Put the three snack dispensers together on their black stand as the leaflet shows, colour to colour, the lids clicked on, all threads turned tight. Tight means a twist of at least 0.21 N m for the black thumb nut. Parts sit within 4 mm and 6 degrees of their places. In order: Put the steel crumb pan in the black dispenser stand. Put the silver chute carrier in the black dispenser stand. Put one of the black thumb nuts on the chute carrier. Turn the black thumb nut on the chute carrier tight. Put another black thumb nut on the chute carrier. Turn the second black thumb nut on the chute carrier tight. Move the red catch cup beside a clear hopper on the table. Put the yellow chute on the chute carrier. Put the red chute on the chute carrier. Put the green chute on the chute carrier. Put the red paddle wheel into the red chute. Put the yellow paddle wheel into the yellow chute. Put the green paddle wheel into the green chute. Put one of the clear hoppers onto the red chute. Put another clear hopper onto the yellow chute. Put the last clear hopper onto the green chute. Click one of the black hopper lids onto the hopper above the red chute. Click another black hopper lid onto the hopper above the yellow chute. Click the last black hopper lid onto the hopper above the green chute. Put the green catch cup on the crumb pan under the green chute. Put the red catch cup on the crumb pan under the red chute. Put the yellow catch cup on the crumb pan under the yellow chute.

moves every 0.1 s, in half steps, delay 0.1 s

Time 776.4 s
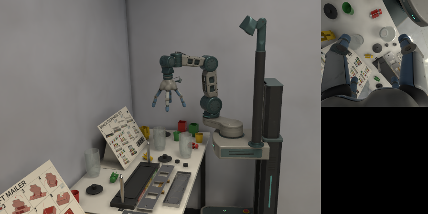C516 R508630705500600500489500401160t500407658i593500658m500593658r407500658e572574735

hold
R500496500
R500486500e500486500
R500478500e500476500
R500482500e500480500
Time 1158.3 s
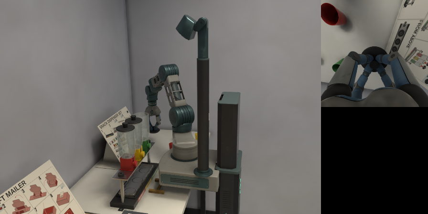C516 R483682751500600500432500573017t500482656i518500657m500518657r482500656e512579697

Ri471499482m501473483r526499484 B442500504
Ri471499482m502473483r526499484 B438500504
Ri471499482m502473483r526499485 B437500504
Ri471499482m502473483r526499485 B439500504
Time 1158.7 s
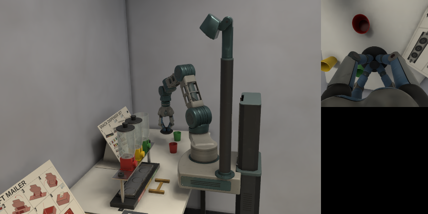C516 R506682744500600500431500573017t500482656i518500657m500518657r482500656e535579689

Ri471499482m502473483r526499485 B443500504
Ri471499482m502473483r526499485 B449500503
Ri471499482m502473483r526499485 B457500502
Ri471499482m502473483r526499485 B467500502
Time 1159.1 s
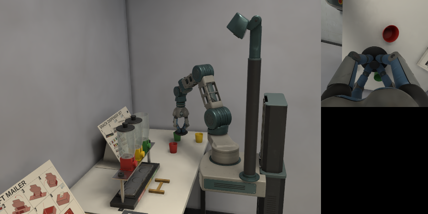C516 R532682736499600500431500572017t500482656i518500657m500518657r482500656e563579681

Ri471499482m502473483r526499485 B479500501
Ri471499482m502473483r526499485 B491500500
Ri471499482m502473483r526499485
Ri471499482m502473483r526499485
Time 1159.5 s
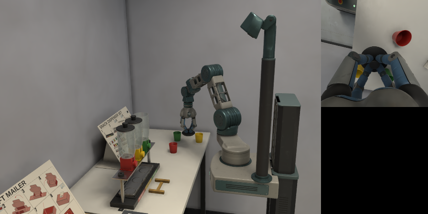C516 R539682733499600500430500572017t500482656i518500657m500518657r482500656e569579679

Ri471499482m502473483r526499485
Ri471499482m502473483r526499485
Ri471499482m502473483r526498485
Ri471498482m502473483r526498485
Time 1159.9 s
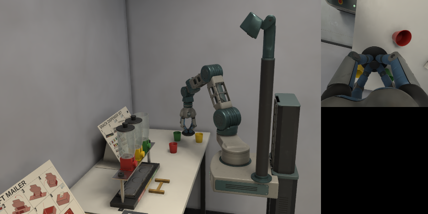C516 R539682733500600500430500572017t500482656i518500657m500518657r482500656e569579679

Ri471498482m502473483r526498485
Ri471498482m502473483r526498485
Ri471498482m502472483r526498485
Ri471498482m502472483r526498485
R500492500i471498482m502472483r526498485
R499476498i471498482m502472483r526498485
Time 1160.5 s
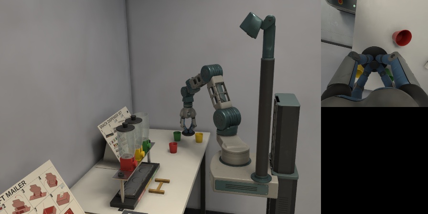C516 R539682733500600500430500572017t500482656i518500657m500518657r482500656e569579679

R492458490500496500500i471498482m502472483r526498485
R482442477500490500500i471498482m502472483r526498485
R468432462500484500500i471498482m503472483r526498485
R458426449500478500500t501518491i471498482m503472483r526498485
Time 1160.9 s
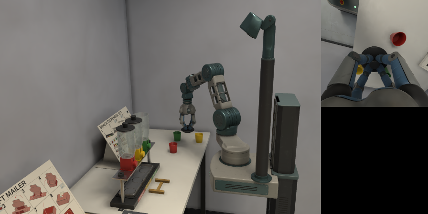C516 R536672730499600500427499568017t500482656i518500657m500518657r482500656e570575672

R453424440499474498500t501518491i471498482m503472483r526498485
R449426435499472498500t501518491i471498482m503472483r526498485
R444428434498470501500i471498482m503472483r526498485
R444430432498470501500i471498482m503472483r526498485
